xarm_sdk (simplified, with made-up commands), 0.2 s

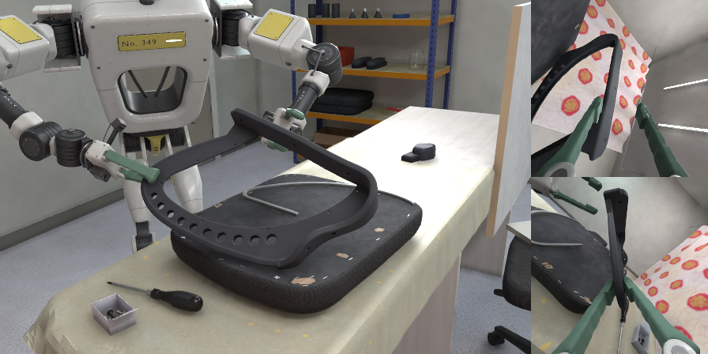R 783 -96 192, 71 68 -17, 54 -37 76, 12. L 803 216 269, 96 -16 22, -9 56 82, 66. Camera 1885 -186 580, -90 28 -34, 31 95 -4
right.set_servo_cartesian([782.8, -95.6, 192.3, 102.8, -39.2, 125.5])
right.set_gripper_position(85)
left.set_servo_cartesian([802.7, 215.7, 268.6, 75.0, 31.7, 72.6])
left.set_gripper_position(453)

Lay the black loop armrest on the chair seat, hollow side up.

right.set_servo_cartesian([772.0, -88.0, 174.8, 100.0, -32.9, 126.8])
right.set_gripper_position(0)
left.set_servo_cartesian([779.8, 260.8, 256.4, 81.5, 26.9, 75.3])
left.set_gripper_position(682)
